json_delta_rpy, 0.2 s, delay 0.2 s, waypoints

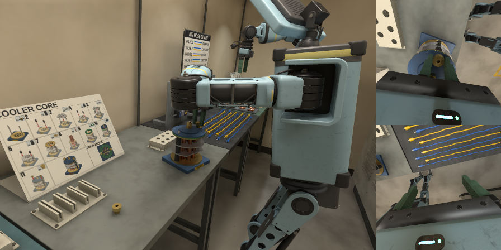R 339 -369 405, 0 0 -100, 0 -100 0, 110. L 396 76 181, -1 0 -100, -99 17 1, 27. Base. Camera 26 965 493, 41 -86 -32, -89 -45 9

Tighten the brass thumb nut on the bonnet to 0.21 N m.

{"right": {"position": {"x": 0.2, "y": 0.3, "z": 1.2}, "rotation": {"roll": 0.1, "pitch": -0.2, "yaw": 0.0}}, "left": {"position": {"x": 0.0, "y": 0.3, "z": -0.2}, "rotation": {"roll": 0.0, "pitch": 0.0, "yaw": -20.9}, "grip": 0.13}, "base": {"forward": 0.2, "left": 0.4, "turn_left": 0.0}}
